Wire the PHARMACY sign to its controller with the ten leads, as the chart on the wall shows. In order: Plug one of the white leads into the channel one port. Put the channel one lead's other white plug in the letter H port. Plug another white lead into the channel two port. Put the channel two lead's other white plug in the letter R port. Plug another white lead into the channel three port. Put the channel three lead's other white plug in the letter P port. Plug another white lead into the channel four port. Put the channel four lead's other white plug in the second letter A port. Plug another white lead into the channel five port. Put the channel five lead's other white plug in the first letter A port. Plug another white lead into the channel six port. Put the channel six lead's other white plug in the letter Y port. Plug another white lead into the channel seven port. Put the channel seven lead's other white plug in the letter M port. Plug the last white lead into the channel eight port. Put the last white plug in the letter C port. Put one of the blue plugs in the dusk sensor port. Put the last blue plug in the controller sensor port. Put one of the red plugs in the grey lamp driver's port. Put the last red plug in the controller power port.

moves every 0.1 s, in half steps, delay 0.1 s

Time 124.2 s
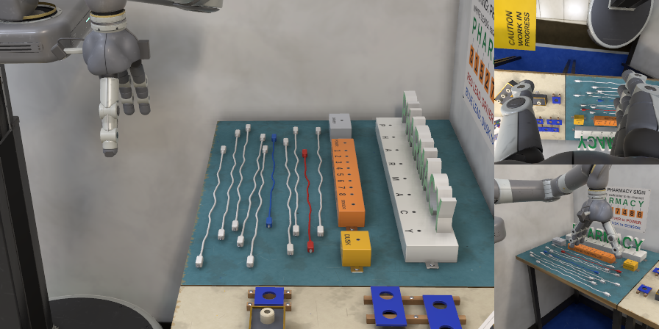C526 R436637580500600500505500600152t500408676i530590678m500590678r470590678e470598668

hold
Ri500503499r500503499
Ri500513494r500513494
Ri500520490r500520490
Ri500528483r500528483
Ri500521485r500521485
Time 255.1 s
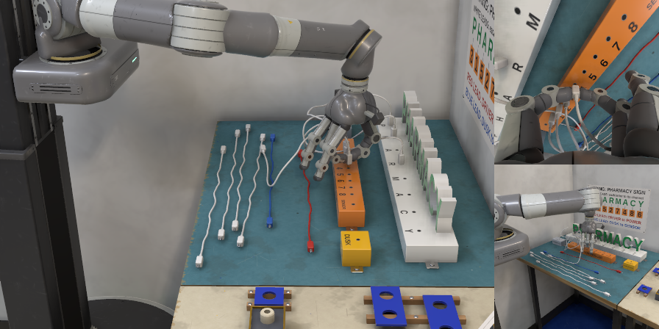C526 R549700664494600500411494455006t500482657i530595676m500512660r470595676e472604614

hold
hold
R499512498
R499520498
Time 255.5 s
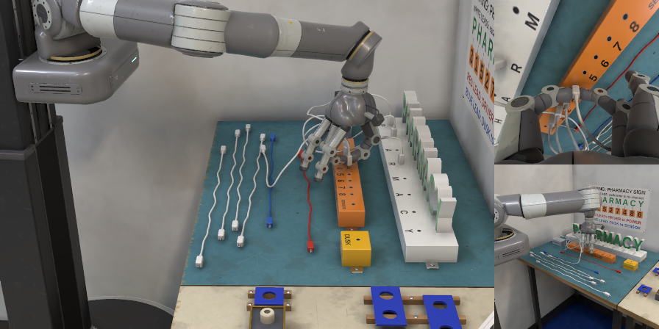C526 R549700664494600499411494455006t500482657i530595676m500512660r470595676e473605614

R499522498
R499524498
R499522498
R499512498
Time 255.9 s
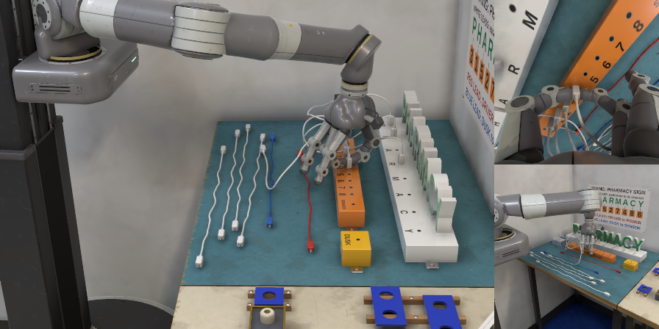C526 R549703664494600499411494455007t500483656i530595676m500512659r470595676e473606615

R499504498
R499496498
R499494498
hold
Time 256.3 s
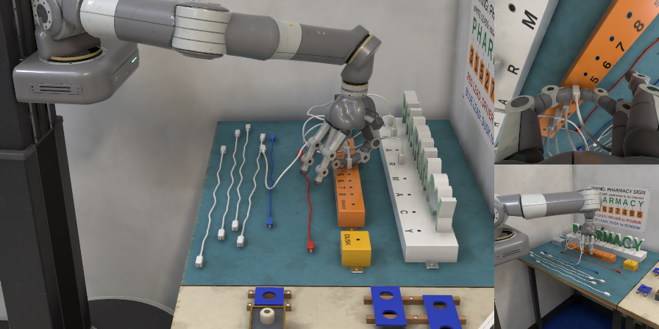C526 R549702664494600499411494455006t500483657i530595676m500512659r470595676e473605615

hold
Rt500517490m500474482r500499501
hold
Rt500513493i500506497m500479487r500505498
Rt500504497i500518490m500493495r500517491
Rt500496500i500520488m500506499r500517491
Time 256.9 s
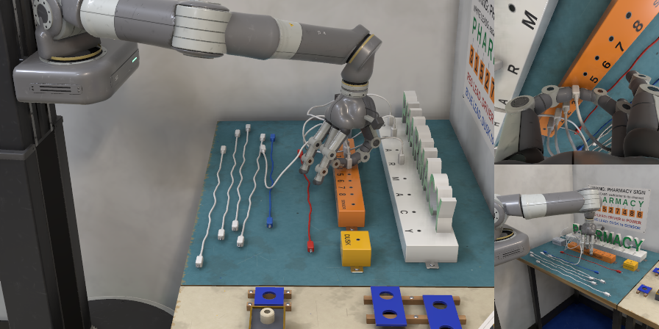C526 R549702664494600499411494455007t500482657i530598675m500512660r470598675e473605615

Rt500495501i500516490m500509500r500519487
Rt500495501i500514490m500510500r500514490
Rt500496500i500510492m500506501r500511491
Rt500498500i500507494m500502501r500507494
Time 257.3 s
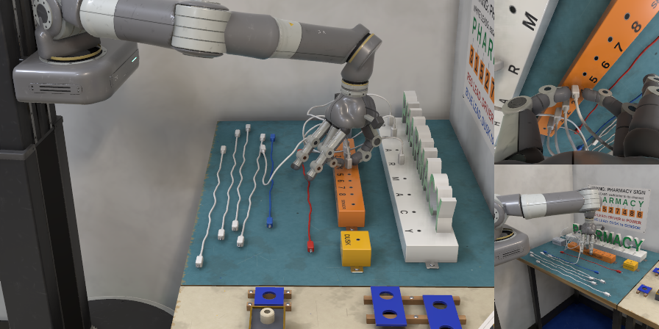C526 R549702664494600499411494455020t500477658i530620661m500521660r470620661e473605615

Ri500503497m500499500
Rt500501500
Rt500501500
hold
hold
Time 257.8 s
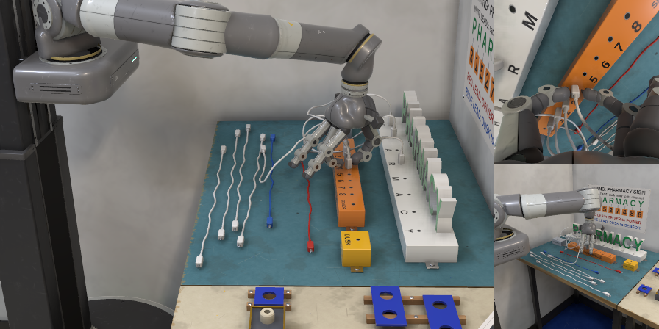C526 R549702664494600499411494455021t500477658i530624657m500521660r470625657e473605615

R500472500
R500442500502500499500e491470492
R503422500507500487500e470468468
R505416503515500473500e447470445
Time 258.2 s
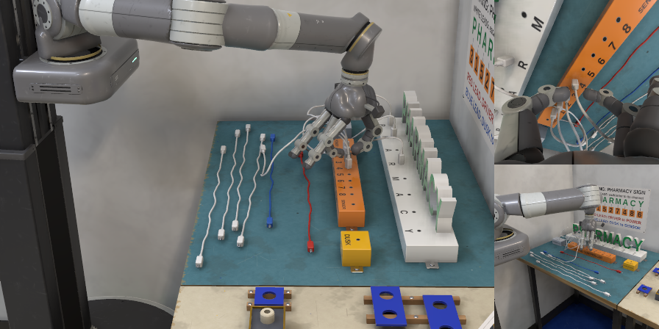C526 R549693664496600500411496455021t500477658i530625657m500521660r470625657e472601614

R507414502520502464500e427484430
R510418503522502457500
R511418504524500453500
R508420507524498453500e411530435
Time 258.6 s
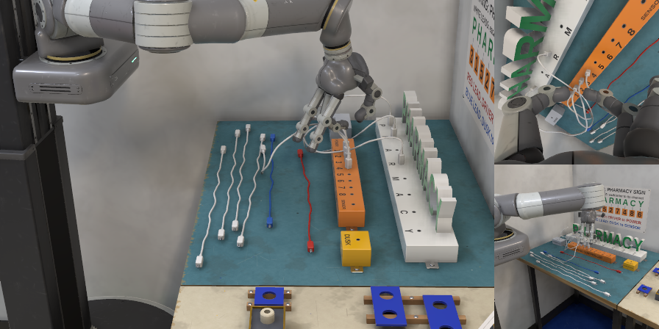C526 R552674665525596514414529458021t500477658i530625657m500521660r470625657e457597600

R500432516517488464500e434536455
R491452525507476477500e464528477
R483486534492466496500e504502502
R476514537478462515500e540478525
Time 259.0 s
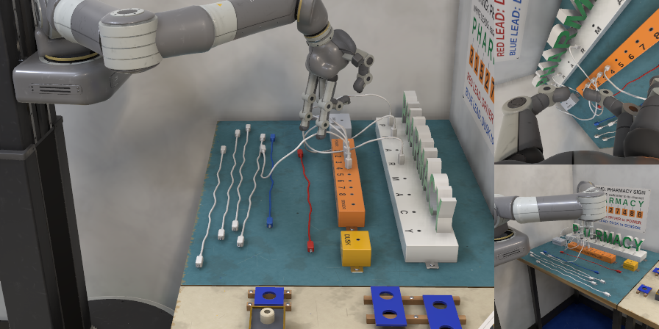C526 R551661669543586527429551451021t500477658i530625657m500521660r470625657e443602590

R473530537472460522500e561468541
R473534537470460524500e563466547
R470538536470462524500e565470553
R470546536470462524500e567480559
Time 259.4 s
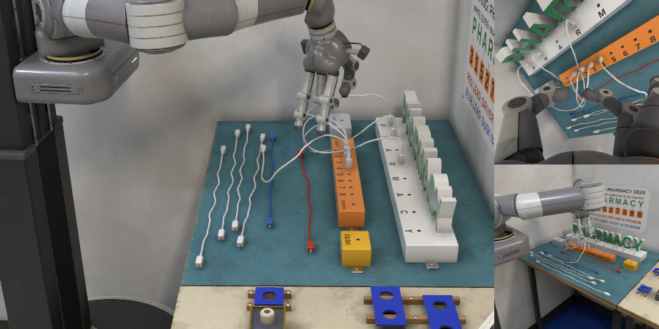C526 R545668677522596518443527423021t500477658i530625657m500521660r470625657e454596598

R470562539473464524500e567496562
R470578539476468521500e565514563
R472586532480474516500e551524552
R477590526485482510500e541538542
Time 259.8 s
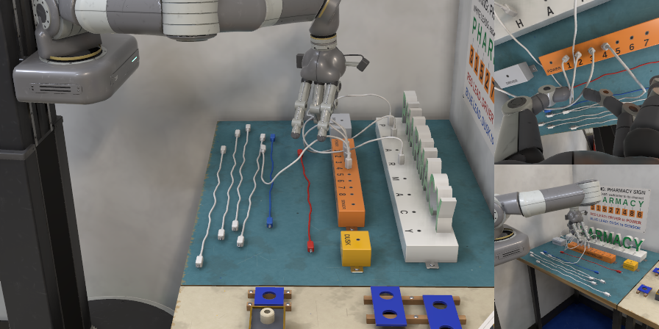C526 R538683685503600502463502407021t500477658i530625657m500521660r470625657e469596611

R484586518491488507500e528546529
R492578509495494504500e516544518
R495566504e508542507
R498550501e501538502
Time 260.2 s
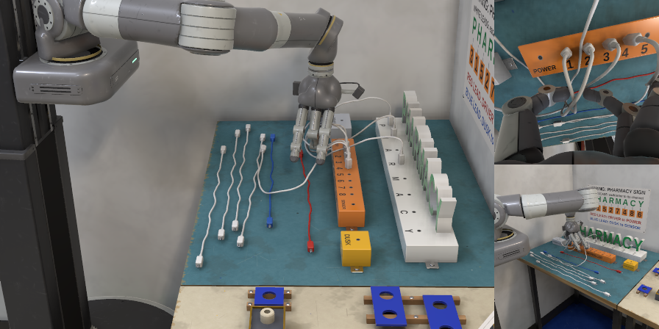C526 R535701688498600495471494405021t500477658i530625657m500521660r470625657e475605618

R500528500e500520500
hold
hold
hold
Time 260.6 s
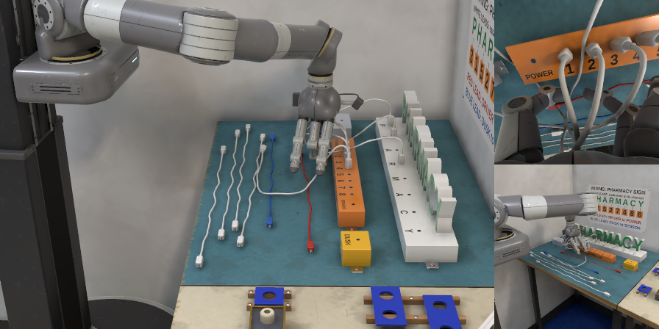C526 R535707688498600495471495405021t500477658i530625657m500521660r470625657e476610618

hold
hold
Rt500495500m500505500
Rt500486501m500514500
Rt500483507m500519511
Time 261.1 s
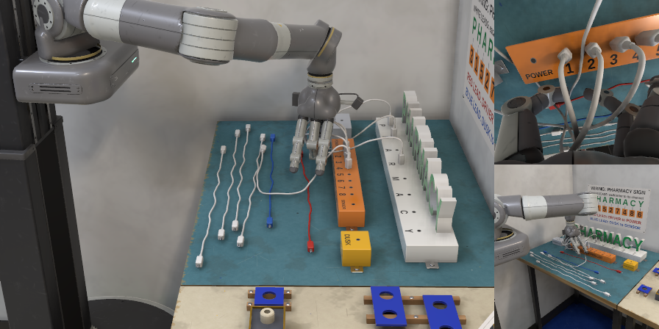C526 R535706688498600495471495405025t500475658i530625657m500523660r470625657e476609618

Rt500484511m500517512
hold
Rm500503503
Rt500497503
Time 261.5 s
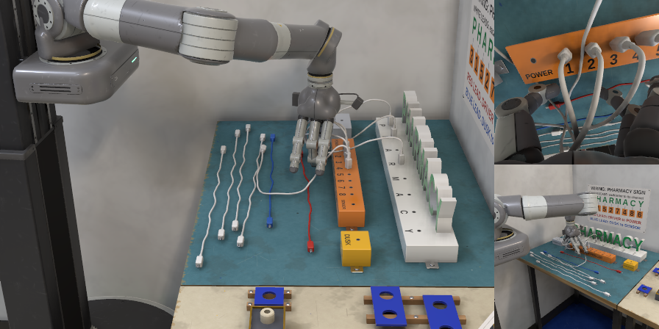C526 R535706688498600495471495405062t500457668i530625657m500543672r470625657e476609618

Rt500499501
hold
hold
R500496500
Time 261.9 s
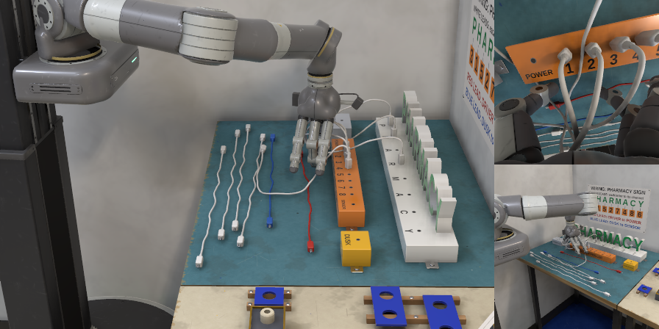C526 R535706688498600495471495405064t500455671i530625657m500543672r470625657e476609618

R500484500
R500472500
R500466500t500499500
R500466500
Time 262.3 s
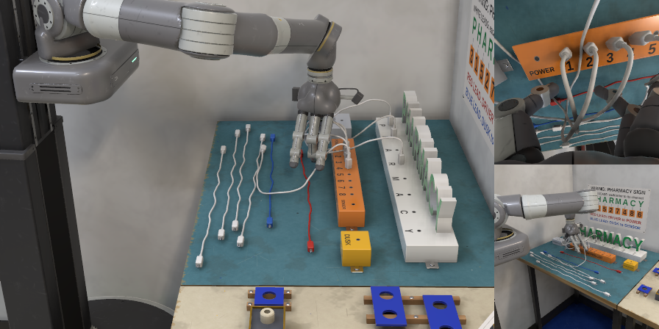C526 R535702688499600495470495405063t500456670i530625657m500543672r470625657e476607618

R501466502e499484498
R501464502e496484498
R499456498e496474498
R499442498e494460499
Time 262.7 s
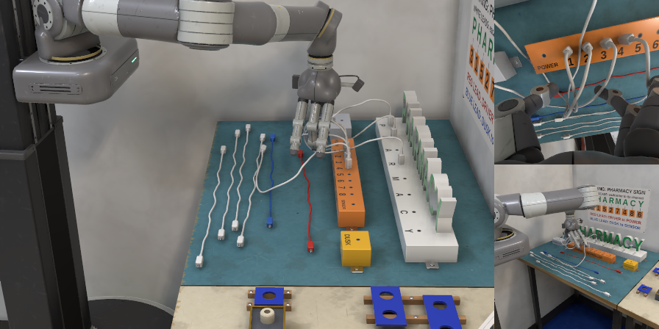C526 R535695688499600495471495405064t500455670i530625657m500543672r470625657e475602618

R502432499e496454501
R500434500e494456502
R501440502e494460502
R498454501e495470504
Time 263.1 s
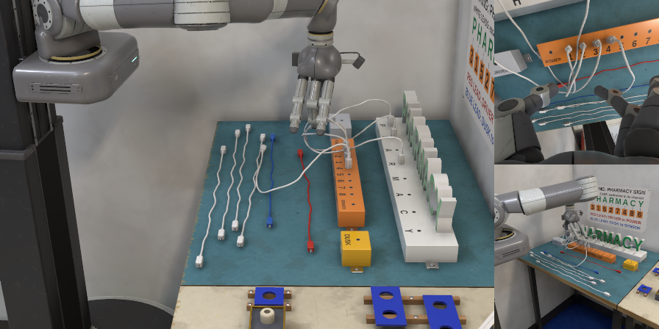C526 R535681688499600495470495405064t500455670i530625657m500543672r470625657e473593617

R498474501e497482502
R500494500e501500502
Re501500502
hold
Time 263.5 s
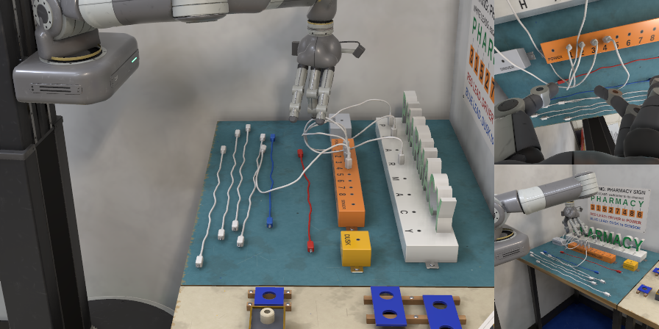C526 R535675688498600495470495405064t500455670i530625657m500543672r470625657e473589617

hold
R489498506500514500500t500503497m500495492
R480496513500528500500t500510491m500488488
R471494521500540500500t500512489m500488490e498472507
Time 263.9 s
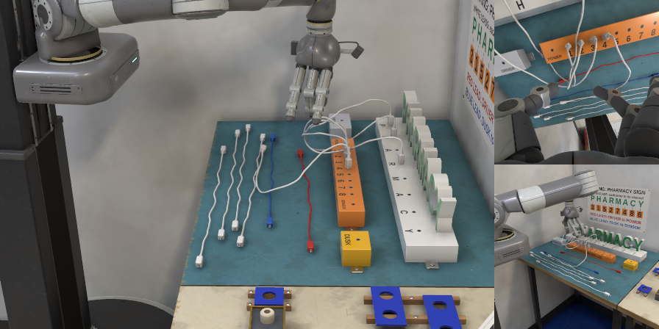C526 R533675689498600495463495407059t500457668i530625657m500539668r470625657e472587618

R465494523500548500500t500509491m500490495e496468508
R463496524500550500500t500505495m500493499e496460514
R461494525500550500500t500502498m500494499e495458517
R461492525500548500500t500502501m500495500e493460513
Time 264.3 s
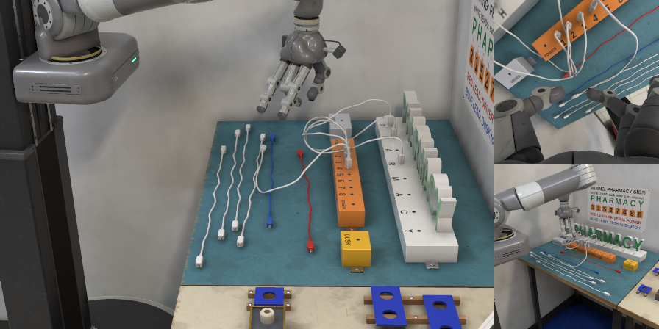C526 R526674694497600496436495423036t500469657i530625657m500527660r470625657e472580620

R463494524501550502500t500505502m500495500e494462515
R463498524501550502500t500506501m500497500e495464517
R461502525501550502500t500505500e495468517
R458512528501550502500t500504500e498470520
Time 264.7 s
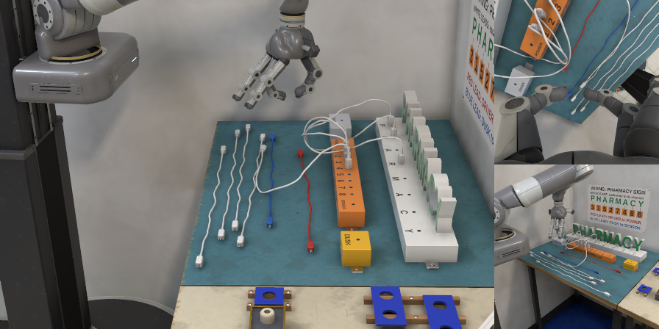C526 R517673700496600498410495458025t500473658i530625657m500521660r470625657e470571623

R457522529500550500500t500500499i500499501m500497499r500499501e501474524
R457542529500546500500t500503497i500495504m500491496r500495505e510488525
R458562531501542502500t500501499i500500501m500498499r500499500e518504526
R460574527501536502500t500502500i500501499m500503501r500501499e525520526
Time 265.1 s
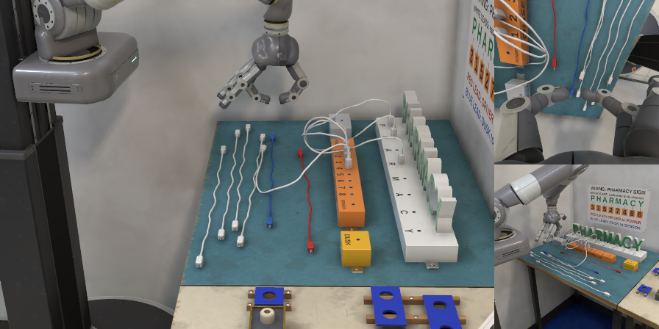C526 R507681707495600500400495494017t500476657i530622659m500516658r470623659e471565628

R466580522500526500500t500501501e529530523
R478578515500516500500e529538518
R491572507502508499500e526542510
R497560502e519540505
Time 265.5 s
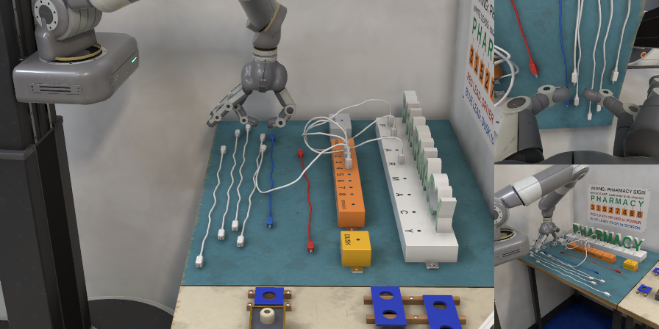C526 R501698711494600500401494513021t500477658i530624657m500521660r470625657e477571634

R497548500e514534502
R499526498500500500500
hold
hold
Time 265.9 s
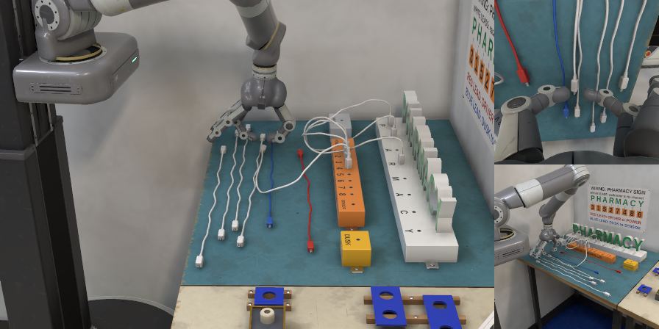C526 R501707711495600501401495513021t500477658i530624657m500521660r470625657e480579635

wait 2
R501512502499500496500t500502500m500499500
R501522502498502491500t500505498i500496503m500494497r500496504
R498520501499502493500t500502499i500500501m500498499r500499501
R500514500t500505498i500497503m500493497r500496504
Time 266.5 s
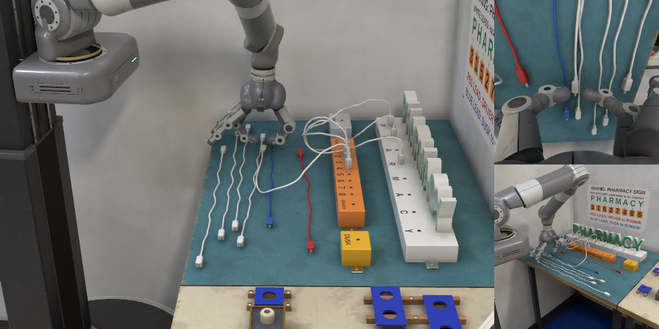C526 R501709711498600500401498514018t500478657i530623658m500519659r470624657e481579637

R499516498t500498501i500502498m500502502r500501499
R500518500t500501500i500499501m500498500r500501499
R500512500t500498502i500503498m500503503r500503497
R500504500m500502501
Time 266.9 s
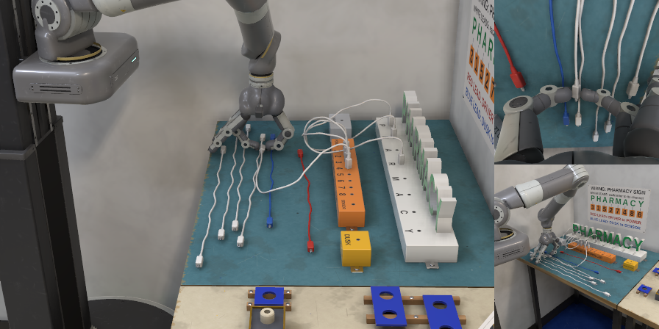C526 R501713711499600500401499514014t500480657i530623658m500517659r470623659e482581637

hold
hold
Rt500498501
Rt500501501m500498500
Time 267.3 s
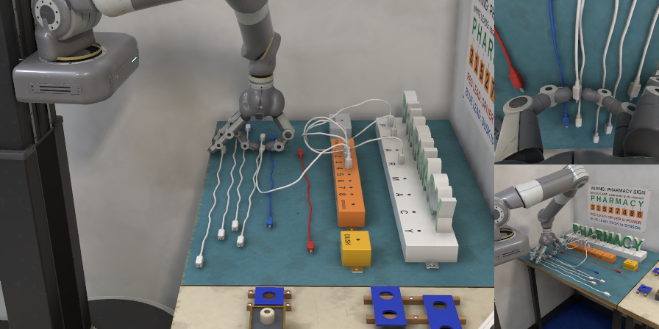C526 R501713711499600500401499514016t500480657i530624658m500519660r470624657e482581637

Rt500504501m500495500
hold
Rt500500501m500499499
Rt500502499i500499500m500496498r500497503
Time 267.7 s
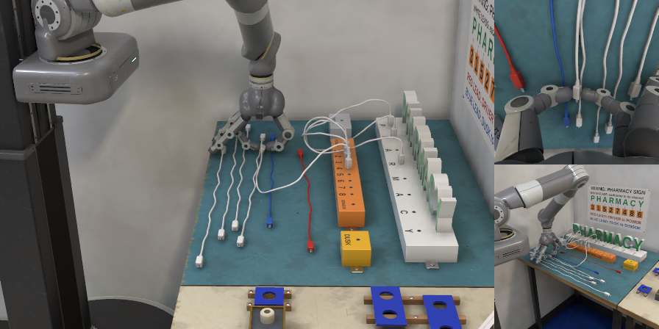C526 R502713711500600500401500514012t500481658i530623658m500517661r470624657e482581637

Rt500503498i500495505m500494497r500493506
Ri500491507r500493506
R499490498i500492506r500492506
R500472500i500492506r500492506e491486492
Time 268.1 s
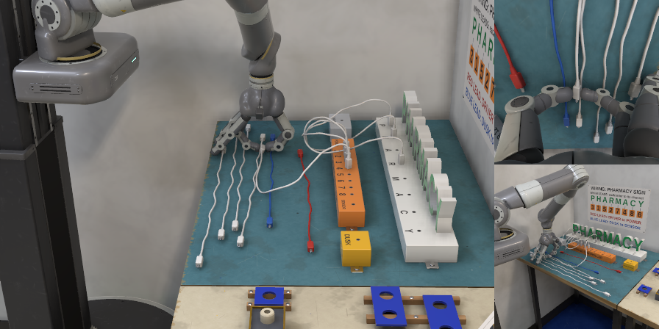C526 R501713711500600500401500514011t500482657i530618663m500516660r470619662e482581637

R507450499t500503499i500492505r500492506e485472491
R514432499i500492505r500492505e480456490
R522418498500502500500i500493504m500495497r500492505e475450491
R524414499501504502500i500492504r500492505e471450490
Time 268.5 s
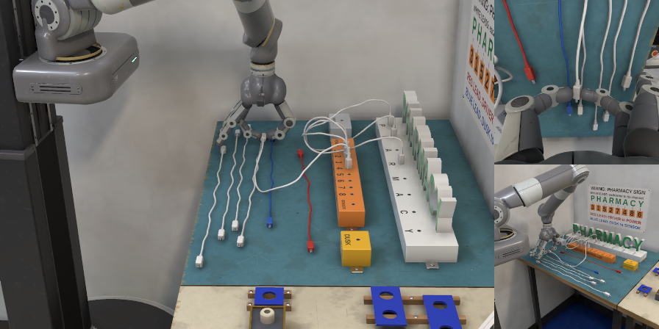C526 R503703711500600500401500514010t500482657i530607670m500516660r470610669e479574636

R532414498500504503500r500492504e473454495
R537416499500504503500i500494503e477460500
R557434498500510503500i500494503m500495498r500496502e491478505
R582460497500516503500r500495502e507502509
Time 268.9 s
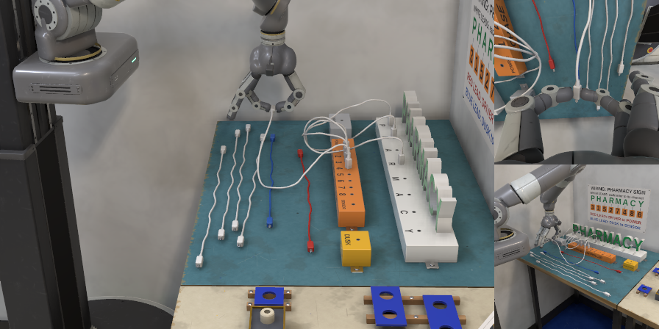C526 R510684710499600500401499517010t500482657i530600674m500515660r470600674e473564634

R597480494500518503500e520520519
R600490495500520503500e527528525
R600492495501520502500e529532528
R602494493501520502500e530534532
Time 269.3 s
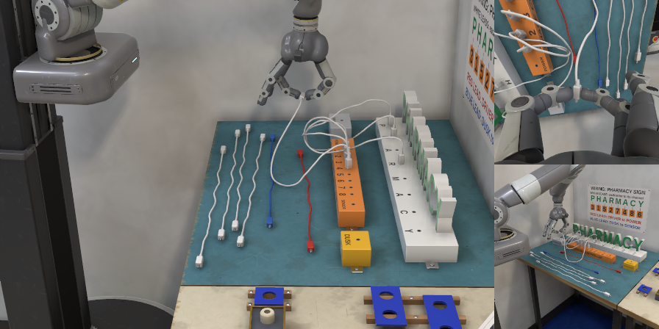C526 R527678709497600501404497528010t500482657i530595676m500515660r470595676e477567638

R595506494500518500500e532540534
R583522496500516500500
R559544497
R534562498500504497500
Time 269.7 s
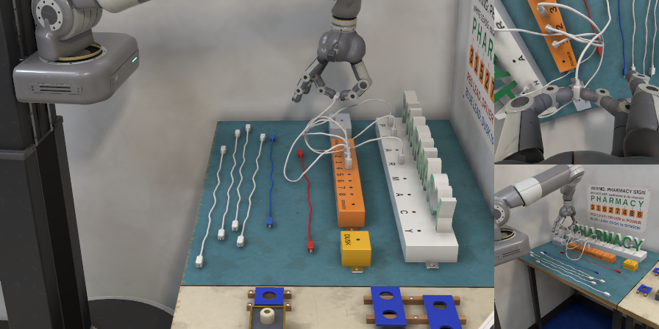C526 R548678708494600502409494542010t500482657i530595676m500515660r470595676e484577645

R522568498
R519568498
R517562499
R513552500e508538504
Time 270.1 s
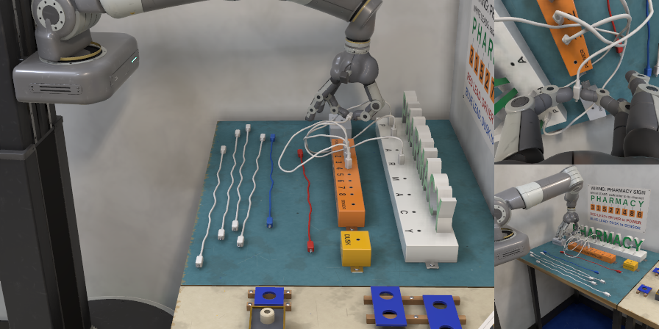C526 R556691708494600502411494545010t500482657i530595676m500515660r470595676e488587649

R507530499e506526501
R502510499
hold
hold
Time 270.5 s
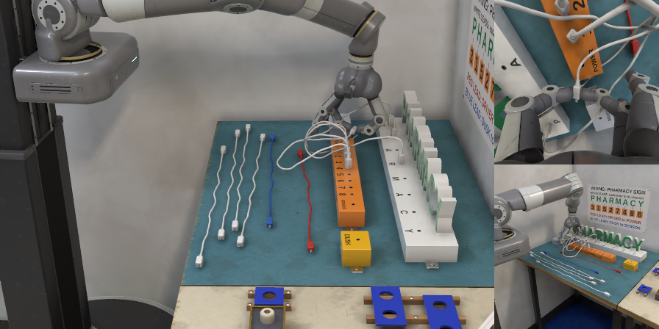C526 R559700708495600502411494545010t500482657i530595676m500515660r470595676e490593650

hold
hold
hold
hold
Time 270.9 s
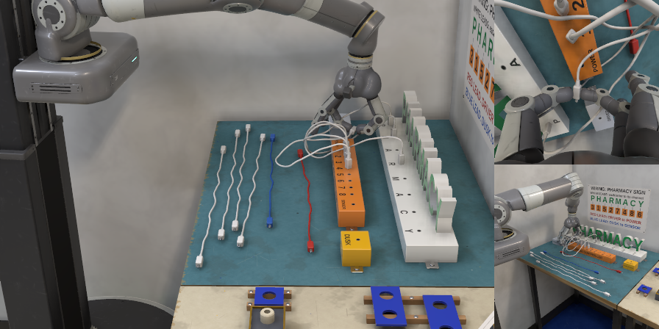C526 R559700708495600502411495545010t500482657i530595676m500515660r470595676e490593650

R503512500
R504522499
R504524502502500499500
R502520503505500496500
